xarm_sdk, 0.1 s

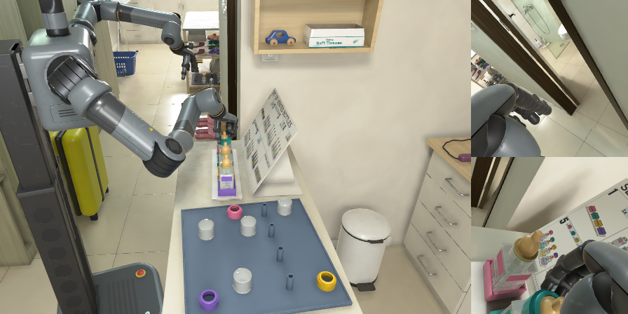R 553 12 978, -1 2 -100, 85 53 0, 42, tips 16 15 123, 26 72 124, 6 74 124, -14 43 57. L 517 424 1119, 0 0 -100, -64 -77 0, 96, tips 17 13 122, 29 -106 123, 6 -107 125, -18 -107 121. Camera 168 -1184 1627, 29 81 -51, 94 -34 0
right.set_servo_cartesian([552.9, 12.3, 977.8, -179.8, -1.2, 121.7])
right.set_gripper_position(370)
right.move_thumb(15.7, 14.7, 123.4)
right.move_index(25.8, 72.3, 124.5)
right.move_middle(5.6, 73.7, 124.4)
right.move_ring(-13.6, 43.1, 56.7)
left.set_servo_cartesian([517.3, 423.7, 1119.0, -179.8, -0.2, -40.0])
left.set_gripper_position(850)
left.move_thumb(16.9, 12.6, 122.0)
left.move_index(29.1, -106.0, 123.5)
left.move_middle(5.6, -106.9, 124.6)
left.move_ring(-18.0, -107.0, 121.0)

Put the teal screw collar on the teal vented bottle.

right.set_servo_cartesian([554.0, 12.9, 973.6, -179.8, -1.2, 97.7])
right.set_gripper_position(242)
right.move_thumb(18.3, 34.7, 120.3)
right.move_index(25.0, 63.5, 122.3)
right.move_middle(5.6, 64.7, 122.4)
right.move_ring(-13.4, 42.7, 56.7)
left.set_servo_cartesian([518.0, 424.3, 1118.4, -179.9, -0.2, -40.0])
